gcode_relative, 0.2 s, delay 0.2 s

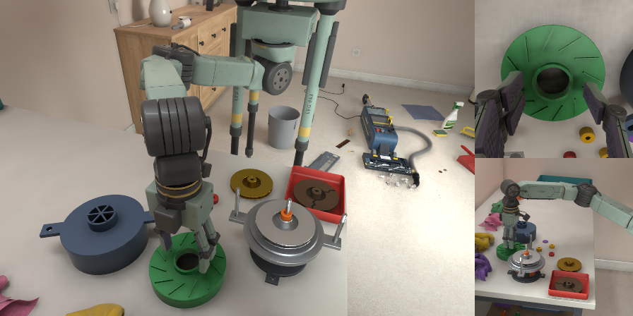R 843 13 67, 0 0 -100, -3 -100 0, 68. Base. Camera 1104 176 489, -77 -23 -59, -32 95 4

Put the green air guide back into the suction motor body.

G91 G1 X0.5 Y0.2 Z-0.4
